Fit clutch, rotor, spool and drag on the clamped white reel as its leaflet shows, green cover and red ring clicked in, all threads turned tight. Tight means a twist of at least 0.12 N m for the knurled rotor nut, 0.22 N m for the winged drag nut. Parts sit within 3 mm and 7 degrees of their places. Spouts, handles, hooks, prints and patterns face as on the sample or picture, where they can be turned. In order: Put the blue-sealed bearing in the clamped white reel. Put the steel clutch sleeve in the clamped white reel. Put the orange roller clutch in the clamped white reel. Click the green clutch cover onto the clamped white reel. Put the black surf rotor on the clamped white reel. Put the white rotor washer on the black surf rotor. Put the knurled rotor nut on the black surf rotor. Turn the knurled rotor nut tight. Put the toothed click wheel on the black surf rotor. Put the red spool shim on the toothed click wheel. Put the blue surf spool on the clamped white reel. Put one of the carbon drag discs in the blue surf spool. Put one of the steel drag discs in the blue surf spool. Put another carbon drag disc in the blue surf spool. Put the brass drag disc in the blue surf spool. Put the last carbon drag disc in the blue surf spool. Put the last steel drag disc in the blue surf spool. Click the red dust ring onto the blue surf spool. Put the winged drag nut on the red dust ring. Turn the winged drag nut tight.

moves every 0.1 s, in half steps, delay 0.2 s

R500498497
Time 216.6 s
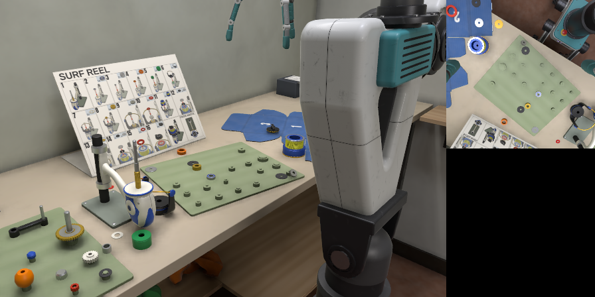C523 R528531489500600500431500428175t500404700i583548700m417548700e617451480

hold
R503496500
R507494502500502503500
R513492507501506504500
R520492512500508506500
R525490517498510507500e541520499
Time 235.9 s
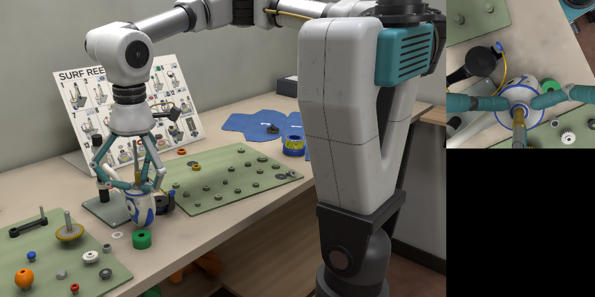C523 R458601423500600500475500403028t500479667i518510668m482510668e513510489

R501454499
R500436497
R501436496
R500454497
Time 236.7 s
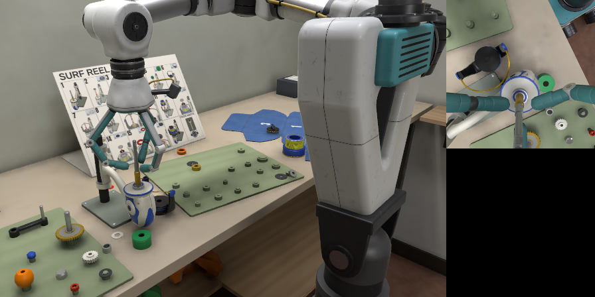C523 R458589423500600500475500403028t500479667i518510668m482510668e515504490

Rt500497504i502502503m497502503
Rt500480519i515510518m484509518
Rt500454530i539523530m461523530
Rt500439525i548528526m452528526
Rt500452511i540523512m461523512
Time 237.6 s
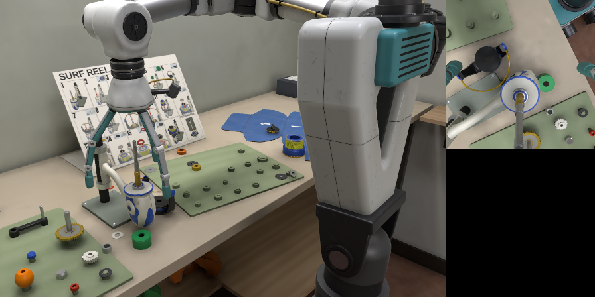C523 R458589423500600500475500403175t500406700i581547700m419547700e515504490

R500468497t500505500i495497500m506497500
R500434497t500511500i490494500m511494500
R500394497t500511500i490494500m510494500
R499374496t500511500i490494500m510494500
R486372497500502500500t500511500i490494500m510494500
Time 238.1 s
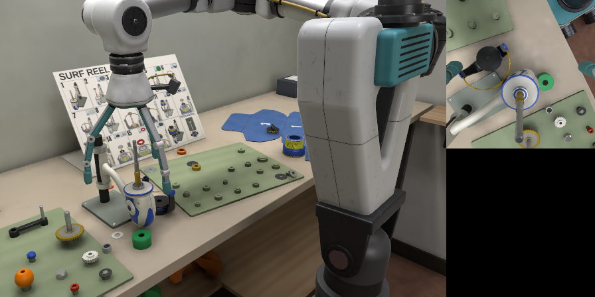C523 R458585423500600500475500403166t500410700i577545700m423545700e515502490

R469384499t500511500i490494500m510494500
R442422498500504500500t500511500i490494500m510494500
R421458493500506500500t500511500i490494500m510494500
R421488470500508500500t500511500i490494500m510494500
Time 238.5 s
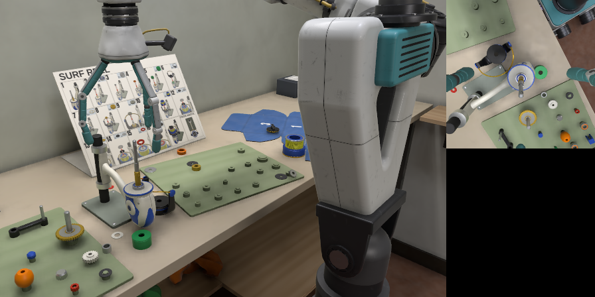C523 R456565423500600500475500403135t500426700i564537700m436537700e517492487

R439498445500508500500t500511500i490494500m510494500
R472492416500508500500t500511500i490494500m510494500
R497486400501508501500t500511500i490494500m510494500
R513506407t500511500i490494500m510494500
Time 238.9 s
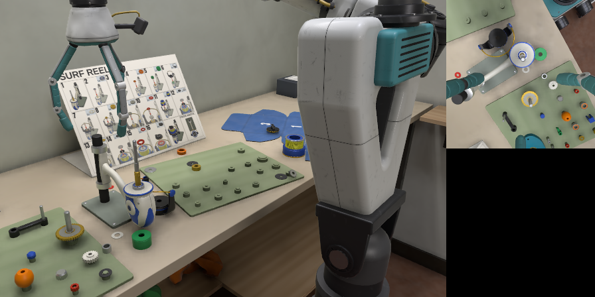C523 R444560419501600500471500404105t500440700i551529700m449529700e510491478

R517540425501504501500t500512500i490494500m510494500
R512586455t500512500i490494500m510494500
R506616477t500512500i489494500m511494500
R504636490t500513500i489494500m511494500
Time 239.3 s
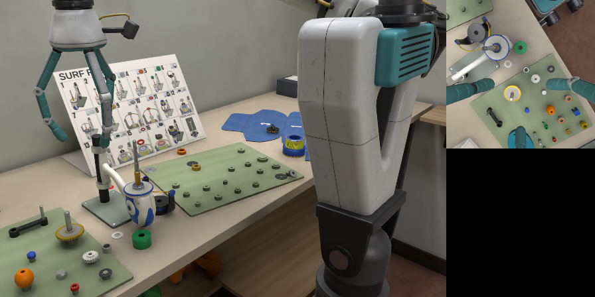C523 R444561405500600501468501405075t500455700i538522700m462522700e505490469

R503640497t500513500i489494500m511494500
R503636497t500513500i489494500m511494500
R501628499499500501500t500506498i493496498m507496498
R500606497t500519494i477487492m523487492
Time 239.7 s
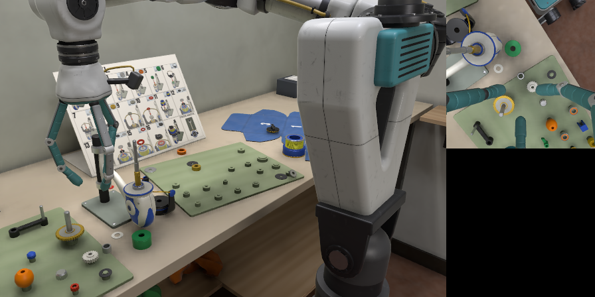C523 R445582402500600501467501406043t500473700i524514700m476514700e501500469

R501582499t500503499i497498499m503498499
R503548497t500512497i486492495m514492495
Rt500492503i510506504m490506504
Rt500493503
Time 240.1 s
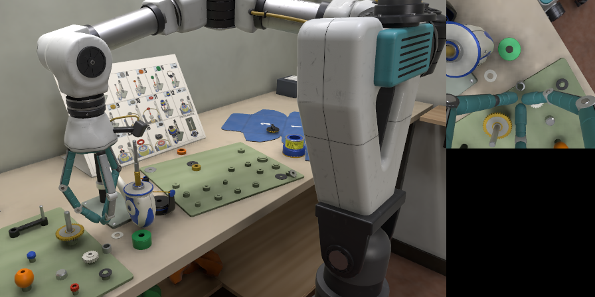C523 R445601402500600500467500406004t500489696i506504695m494504695e499510470

R500500497m490506504
hold
hold
R501518499
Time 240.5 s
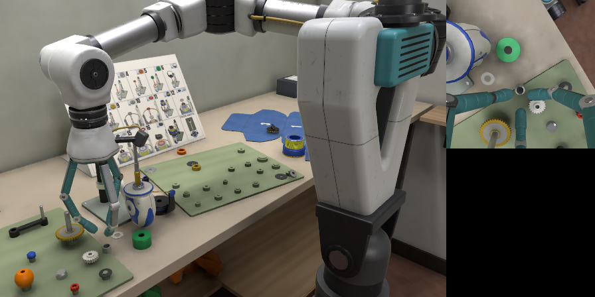C523 R445604402500600500467500406023t500482700i515509699m485509699e499511470

R501538499
R500552500
R500550500
R500538500
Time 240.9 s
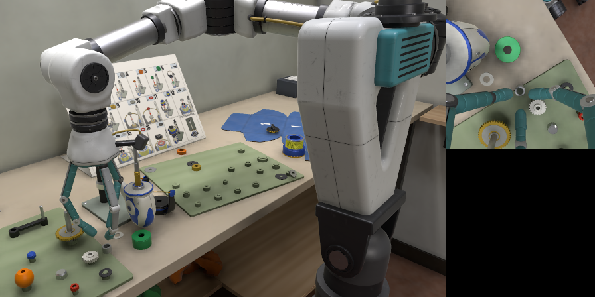C523 R445607402500600500467500406025t500481700i516510699m484509699e499513470

R501528499
R501516499
hold
R500502497
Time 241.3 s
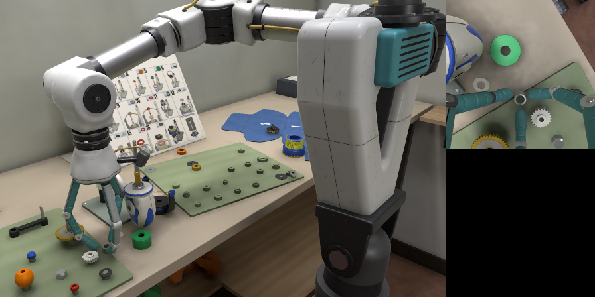C523 R445615402500600500467500406025t500481700i516510699m484509699e498517469

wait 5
R501498499
hold
hold
Rt500506499i497498500m504498500
Rt500506499
Rt500505500i497498500m504498500
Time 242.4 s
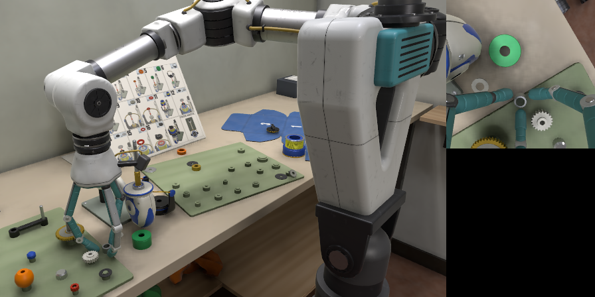C523 R445616402500600500467500406025t500481700i516510699m484509699e498518469

Rt500504500i497498500m504498500
Rt500504500i497498500m504497500
Rt500501500i499500500m501499500
Rt500504498i494496497m506496497
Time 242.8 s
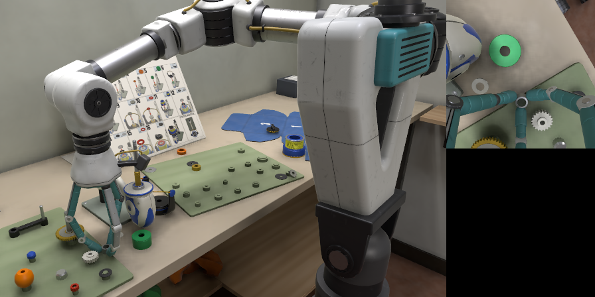C523 R445616402500600500467500406014t500488699i513508699m488507700e498518469

Rt500506497i491495496m509494496
Ri492495497
Rm508496497
hold
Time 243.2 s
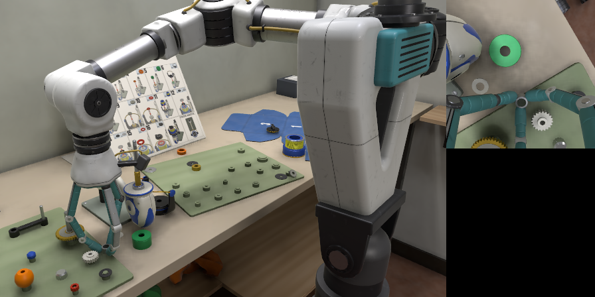C523 R445616402500600500467500406012t500489699i512507699m489506699e498518469

hold
R501486499
R501470499
R501446499
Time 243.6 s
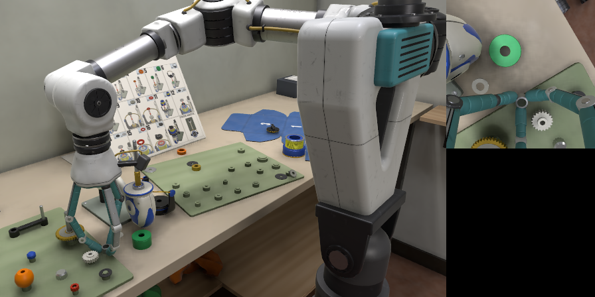C523 R445616402500600500467500406012t500489698i512507699m489507699e498518469

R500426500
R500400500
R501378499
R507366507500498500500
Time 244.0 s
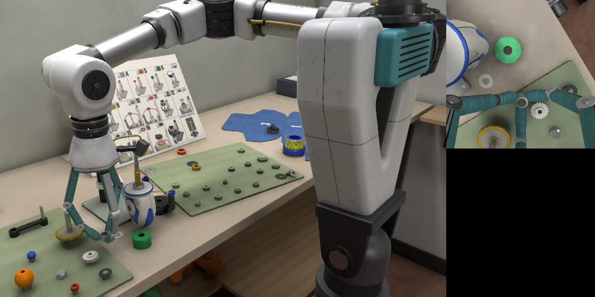C523 R445607402500600500467500406012t500489698i512507699m489507699e499514470

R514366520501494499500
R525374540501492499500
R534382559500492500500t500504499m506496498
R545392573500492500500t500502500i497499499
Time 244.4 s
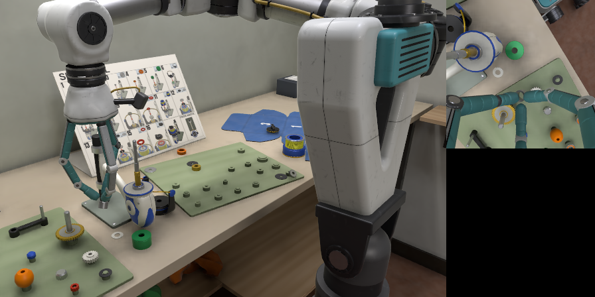C523 R446585404500600500469500405002t500493697i507504697m494504697e502503472

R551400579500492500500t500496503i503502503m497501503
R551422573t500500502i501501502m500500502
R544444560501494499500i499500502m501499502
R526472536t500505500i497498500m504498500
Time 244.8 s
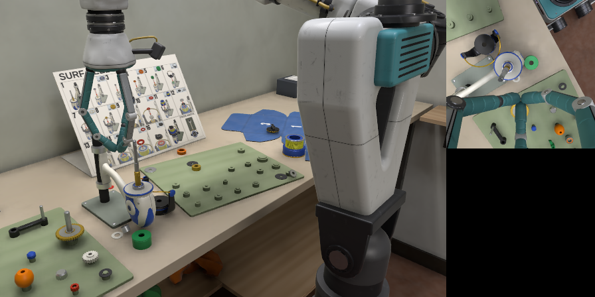C523 R453567416499600500473500404004t500491699i508504699m494504699e512493482

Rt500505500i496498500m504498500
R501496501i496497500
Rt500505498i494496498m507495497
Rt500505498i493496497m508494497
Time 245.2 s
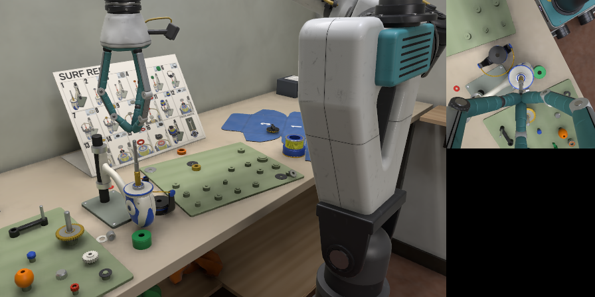C523 R458562423499600500475500403000t500495700i506504700m495504700e519490488

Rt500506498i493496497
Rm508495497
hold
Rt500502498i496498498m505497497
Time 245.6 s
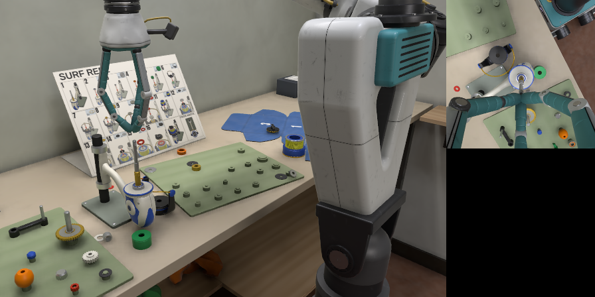C523 R458562423500600500475500403000t500495700i505503700m496503700e518490488

Rt500491499i506503499m494503498
Rt500480500i516509500m483509499
Rt500479500i518511500m481511500
Rt500487500
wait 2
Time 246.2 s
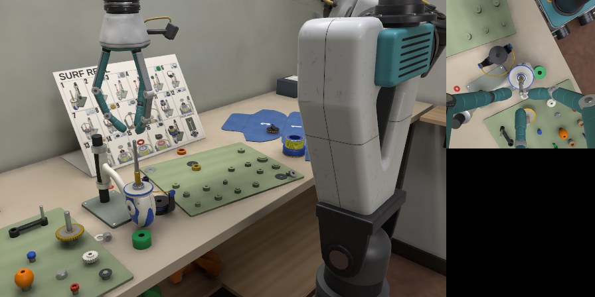C523 R458562423500600500475500403032t500476700i519511700m481511699e518490488

hold
hold
R500492497500484503500t500503500i498498500m503498500
R501488496500468503500t500504499i495497499m505497499
R501488496500456503500t500516495i479488493m521488493
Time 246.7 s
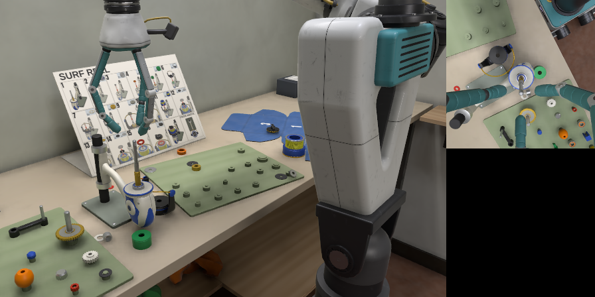C523 R458562423500600500475500403043t500472699i524514699m476514699e519490488

R501490496500454503500t500501500i499499500m501499500
R500494497500452503500t500511498i486492496m514492496
R500494497501452504500t500493503i510506504m490506504
R499498496501452504500
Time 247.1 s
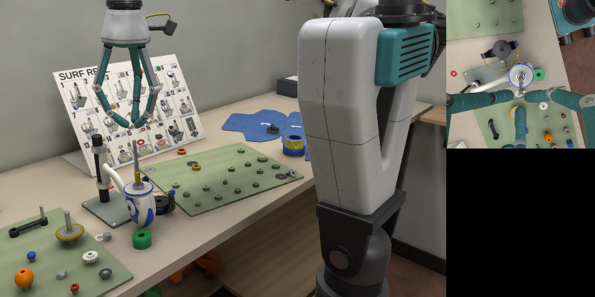C523 R458561423498600500499500400021t500480697i514508697m487508697e519491489

R496498493501452504500
R493500490500452503500
R489502489500452503500
R487504487500452503500
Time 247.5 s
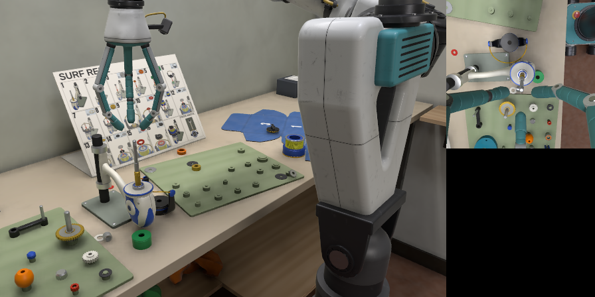C523 R457560423496600499527500404035t500476699i520512700m480512700e519492490

R486506486501452504500
R485508484501452504500
R485508484500452506500
R482506484499452504500
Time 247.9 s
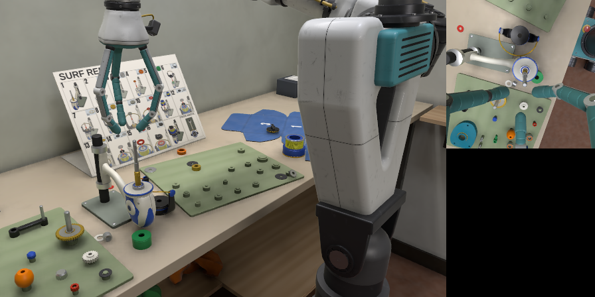C523 R455561421494600498553501415035t500476699i521512700m480512700e518495489

R482506484500452503500
R483506483500452503500
R483506483501452504500
R485504484500454506500
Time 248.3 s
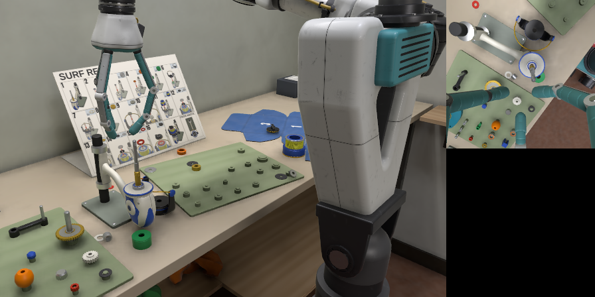C523 R452563419493600495574502433035t500476699i521512700m480512700e516498489

R483506486500454506500
R483510486500452503500
R482516484500452503500
R483524483501452504500
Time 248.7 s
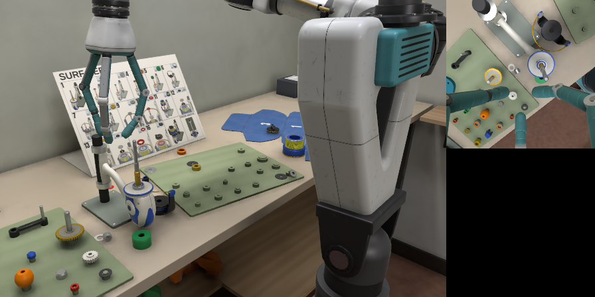C523 R449564416492599493590504456035t500476699i521512700m480512700e514500487

R483530483500452506500
R483538483500452506500
R482544484500452503500
R483552486500452503500
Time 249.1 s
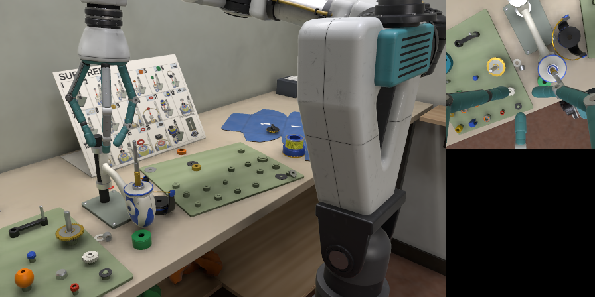C523 R446568414492599491598507483035t500476699i521512700m480512700e511504486

R485558487501452504500
R487564487500452506500
R489566489500452506500
R492572491500454503500
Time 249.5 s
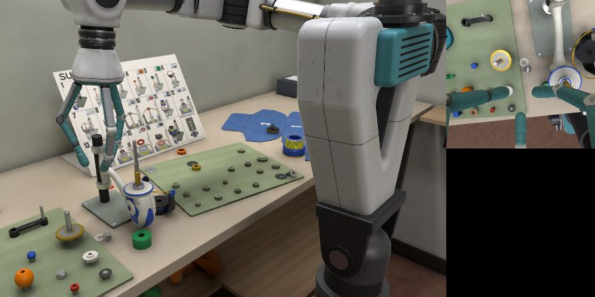C523 R444577412493599489599508511035t500476699i521512700m480512700e509511485

R493574493500454503500
R496578496501452504500
R499582496500452506500
R500584497500452506500
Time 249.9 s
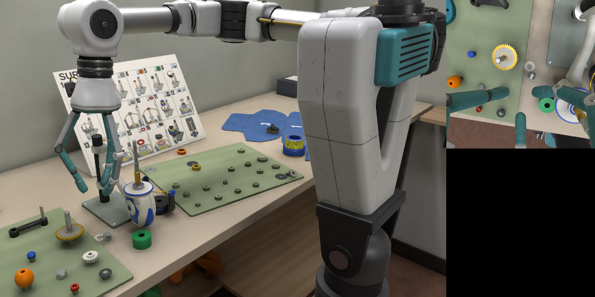C523 R442589410494599487592510538035t500476699i521512700m480512700e508519484

R501588499500456503500
R500580497500464503500
R500568497500476503500
R500542497500486503500
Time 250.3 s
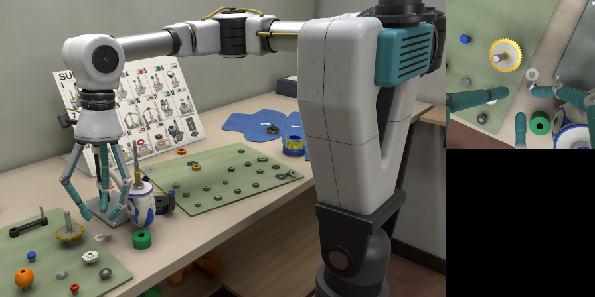C523 R442604410496599486578512561035t500476699i521512700m480512700e508527484

hold
hold
R500500497
hold
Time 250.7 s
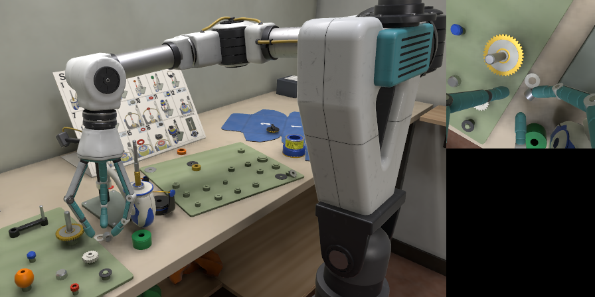C523 R442611410496599485572513568035t500476699i521512700m480512700e508533484

hold
R500508497
R500516497
R500522497
R500520497
R500514497
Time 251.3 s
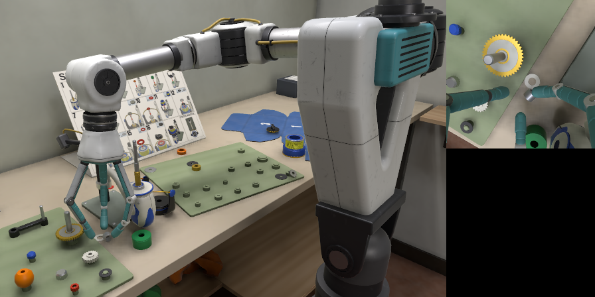C523 R442612410496599485572513568035t500476699i521512700m480512700e508533484

R501508496
R503504494
R504500493
R506496492
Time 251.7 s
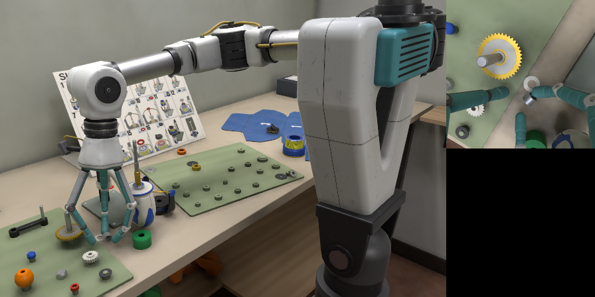C523 R442615410496599485572513568035t500476699i521512700m480512700e508535484

R504494490
R504490490
R504490490
R504490490
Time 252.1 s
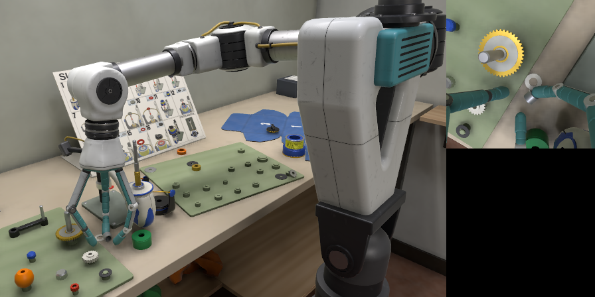C523 R443615409496599485572513568035t500476699i521512700m480512700e508535483

R506492489
R506492489
R507494487
R509494486
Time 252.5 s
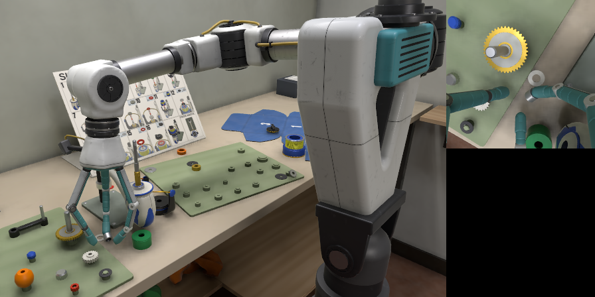C523 R444614408496599485572513568035t500476699i521512700m480512700e507534483

R507496485
hold
hold
R501498496
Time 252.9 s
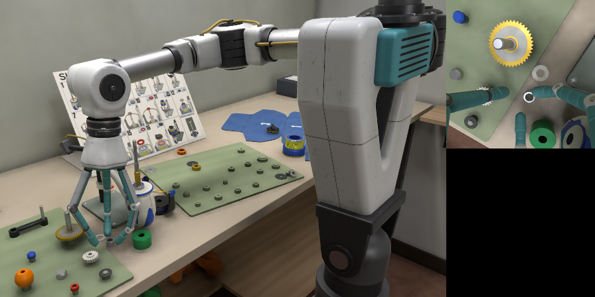C523 R445613406496599485572513568035t500476699i521512700m480512700e507534483

hold
hold
R500498500509504497500t500505500i495497500m505497500
R501500501517508495500
R501502501523512492500t500505500i495497500m505497500
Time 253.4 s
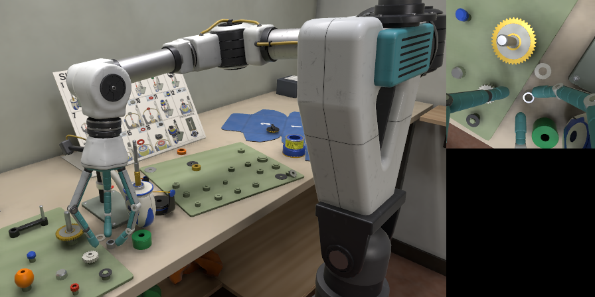C523 R445613405496599485572513568035t500476699i521512700m480512700e507534483

R501504501523512492500t500501500i499499500m501500500
R501506501517508495500t500505499i494496498m506497498
R503508500t500502500i498499500m502499500
R501508499t500502499i497498499m503498499
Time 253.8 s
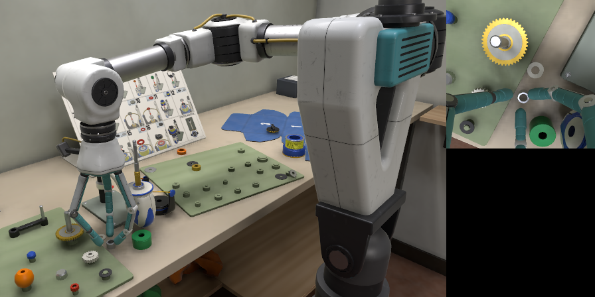C523 R446614407499600497577502564023t500482699i515509700m485509700e503530478

R501508499t500505499i493496498m507496498
R501506501t500500501i501501501m499500501
R501502504
R503502509i505503502m495503502
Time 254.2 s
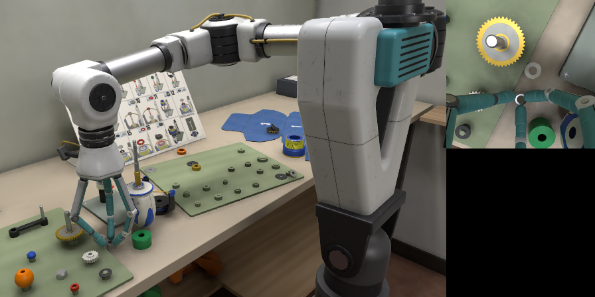C523 R446615407500600500577500563010t500487698i509505698m491505698e502530476

R503500511i502501500
R503498511
R501498513
R503498511
